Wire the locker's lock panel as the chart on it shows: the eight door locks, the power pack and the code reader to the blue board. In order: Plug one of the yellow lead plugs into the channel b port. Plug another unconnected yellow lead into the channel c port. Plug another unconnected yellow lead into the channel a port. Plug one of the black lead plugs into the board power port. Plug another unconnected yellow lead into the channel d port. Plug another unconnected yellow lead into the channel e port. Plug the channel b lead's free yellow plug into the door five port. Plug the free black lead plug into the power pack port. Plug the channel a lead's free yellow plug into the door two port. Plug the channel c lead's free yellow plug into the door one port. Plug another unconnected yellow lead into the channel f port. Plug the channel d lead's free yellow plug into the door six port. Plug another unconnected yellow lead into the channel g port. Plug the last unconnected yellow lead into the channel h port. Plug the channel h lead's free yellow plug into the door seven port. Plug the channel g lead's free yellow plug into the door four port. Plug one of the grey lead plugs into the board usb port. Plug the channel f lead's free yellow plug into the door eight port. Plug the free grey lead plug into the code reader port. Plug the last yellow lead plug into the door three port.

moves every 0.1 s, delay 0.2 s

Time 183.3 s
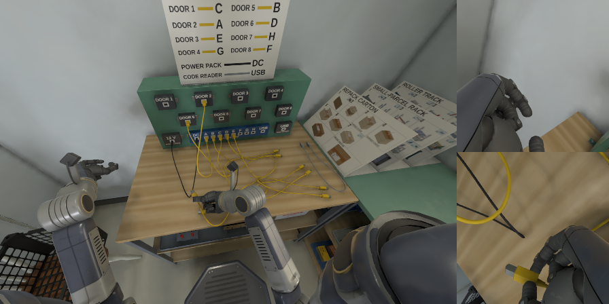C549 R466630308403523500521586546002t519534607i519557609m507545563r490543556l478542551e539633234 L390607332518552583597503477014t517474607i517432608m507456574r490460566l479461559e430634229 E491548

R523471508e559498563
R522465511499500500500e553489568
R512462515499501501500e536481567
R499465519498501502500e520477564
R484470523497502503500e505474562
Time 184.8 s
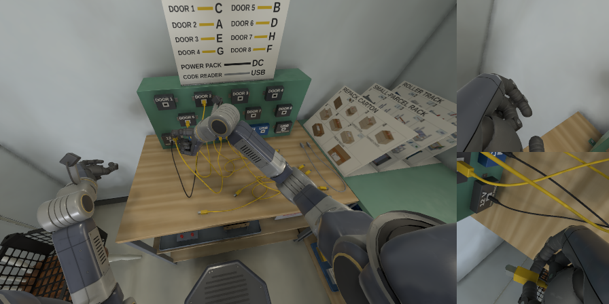C549 R444591351402510517513597519002t519534607i519557609m507545563r490543556l478542551e544602309 L390607331518553583597503478014t517474607i517432608m507456574r490460566l479461559e430634229 E491548

R476495544491509506500e472476510
R481498540493508505500
R487501534495506503500
R493504525497504502500
R499506515
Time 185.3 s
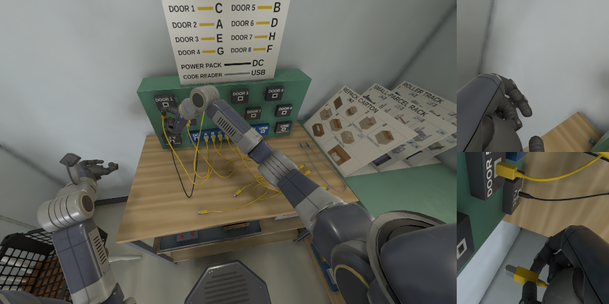C549 R429586377405503532503600499002t519534607i519557609m507545563r490543556l478542551e529590314 L390607331518553583597503478014t517474607i517432608m507456574r490460566l479461559e430634229 E491548

R503506508
R503503503
hold
hold
hold
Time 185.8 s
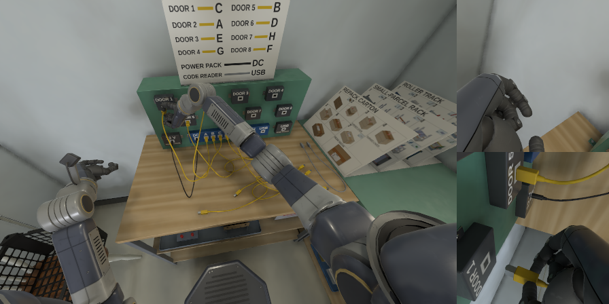C549 R428588381406503533502600499002t519534607i519557609m507545563r490543556l478542551e527588315 L390607331518552583597503477014t517474607i517432608m507456574r490460566l479461559e430634229 E491548

hold
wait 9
R500499502502501500500
R500499506504501499500
R499499509504501499500
R499499512504501500500
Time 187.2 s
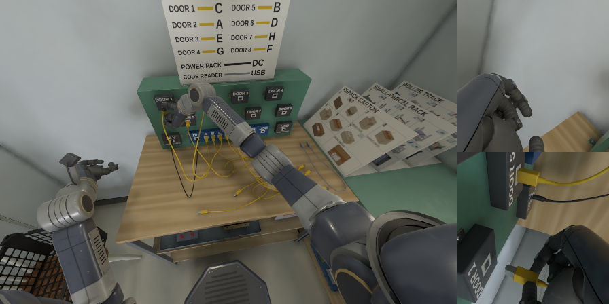C549 R428588383406503534503600501002t519534607i519557609m507545563r490543556l478542551e526588315 L390607331518552583597503477014t517474607i517432608m507456574r490460566l479461559e430634229 E491548

R499499512
R500499510
R500498507
R501499504
R502499504
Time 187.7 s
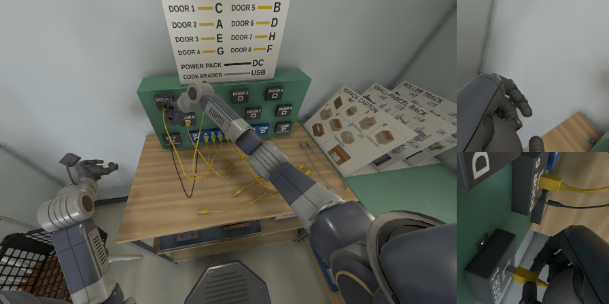C549 R427588389406502535504600505002t519534607i519557609m507545563r490543556l478542551e523584315 L390606331518552583597503477014t517474607i517432608m507456574r490460566l479461559e430634229 E491548

hold
hold
hold
hold
R502498503
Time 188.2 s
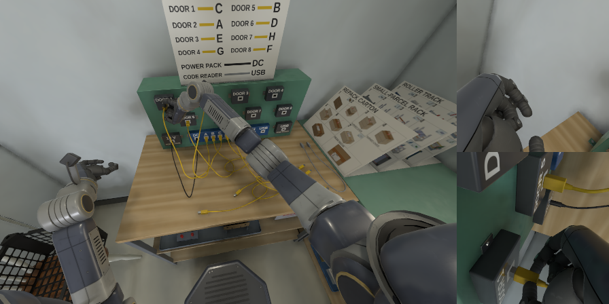C549 R427588390406502535504600505002t519534607i518557609m507545563r490543556l478542551e523584315 L390607331518552583597503477014t517474607i517432608m507456574r490460566l479461559e430634229 E491548

R503498504
R503498506
R503498508
R502497510
R502498511
R502498509
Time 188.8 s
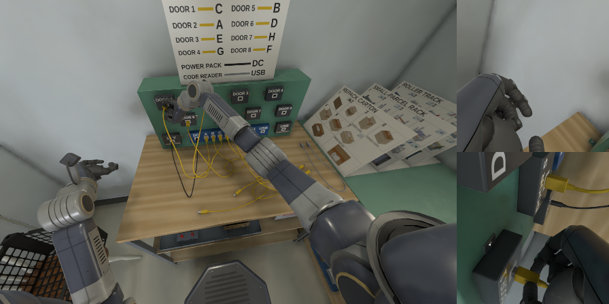C548 R427588392406502535504600505002t517534607i518557609m507545563r490543556l478542551e522582316 L390606332518552583597503478014t517474607i517432608m507456574r490460566l479461559e430634230 E491548

R502497508
hold
R502498508
R502498505
R502499503
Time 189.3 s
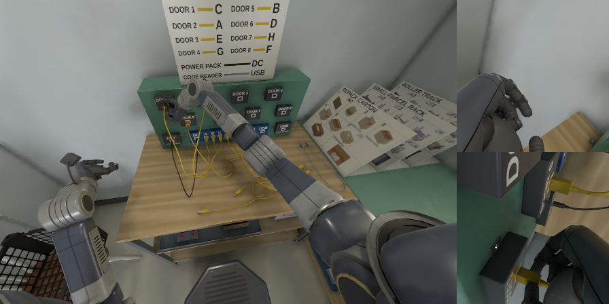C548 R426588393406502534504600504002t516534607i518558609m507545563r490543556l478542551e521580317 L390606332518552583597503477014t517474607i517432608m507456574r490460566l479461559e430634230 E491548

hold
R502499503
hold
hold
R502499501t502513494i503487493
R502499500t499500500i500499500
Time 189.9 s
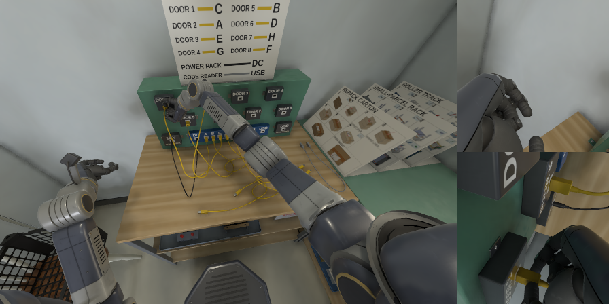C549 R427588392406502535504600505002t517534607i518557609m507545563r490543556l478542551e521581316 L390607332518552583597503477014t517474607i517432608m507456574r490460566l479461559e430634230 E491548

R502499499t500498500i500501500
Rt500497500i500503500
Rt501496501i500504499
Rt500493500i499510499m500499503r500499502l500499501
Rt500494499i499509499m500499506r500498506l501498505
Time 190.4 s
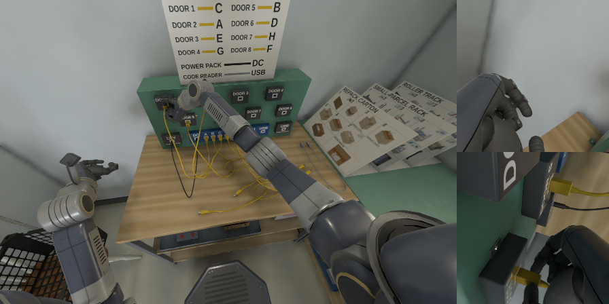C549 R427588392406502535503600505008t517530607i518561609m507545563r490543556l478542551e522582315 L390607331518553583597503477014t517474607i517432608m507456574r490460566l479461559e430634229 E491548

Rt500497499i499506499r500499505l500499504
Ri500501499m500500506r500499503l501498504
R501498498m500500506r500500502l500499504
Rr500500502l501499504
Rt501500500r500500502
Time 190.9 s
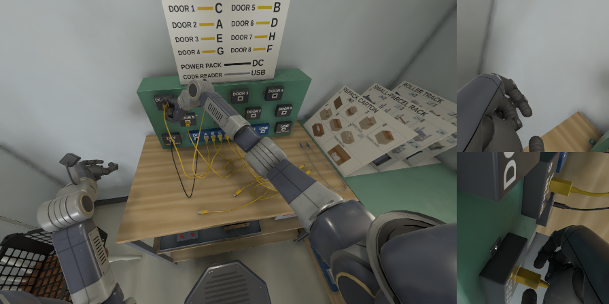C549 R427588391406502535503600505015t517526607i517568608m507544572r490541562l478539557e522582315 L390607331518552583597503477014t517474607i517432608m507456574r490460566l479461559e430634229 E491548

Rm500500501r500500502
Rr500500502l500500501
R504499497r500500502
R507499493
R514498488
R523494482500500499500r500500501e525515501
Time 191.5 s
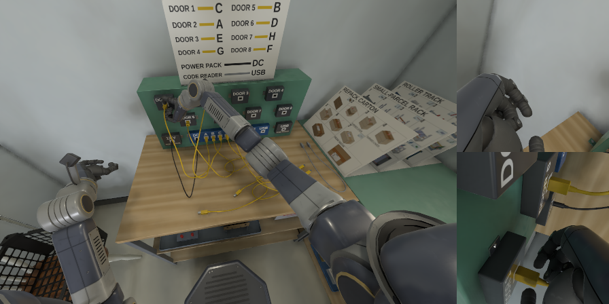C549 R429588390406502535504600505015t517526607i517568608m507544574r490541565l479539559e524584315 L390607331518552583597503477014t517474607i517432608m507456574r490460566l479461559e430634229 E491548

R531486478500501499500t500501500i500499500e531515501
R539478476501502499500e532514500
R545472476501503499500e532509500
R549467478500503498500e531503501
R552468479500503497500e530499501
